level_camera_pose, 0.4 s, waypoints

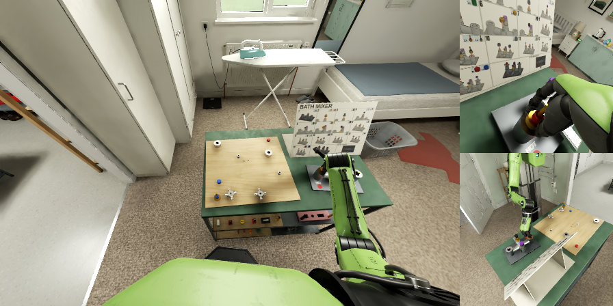R 458 647 389, -6 99 11, 88 0 47, 3, tips 0 34 124, 29 59 126, 7 44 70, -10 42 62. Base. Camera 734, 0 80 60, 100 0 0
R615662347494599511588500547003t500500500i500500500m500500500r500500500 B500500500

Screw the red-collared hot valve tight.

R615662347494599511589500546000t516509497i492491496m500500499
